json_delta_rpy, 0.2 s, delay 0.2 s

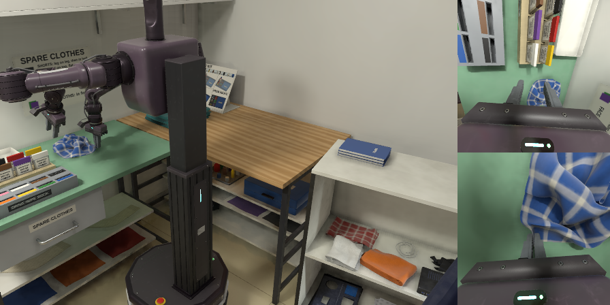R 539 19 820, 5 1 -100, 98 19 5, 3. L 436 290 1011, 42 0 -91, 91 0 42, 42. Base. Camera -1108 1021 1661, 55 -71 -43, -78 -62 2

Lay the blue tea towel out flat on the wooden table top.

{"right": {"position": {"x": -1.2, "y": -0.6, "z": 11.8}, "grip": 0.05}}
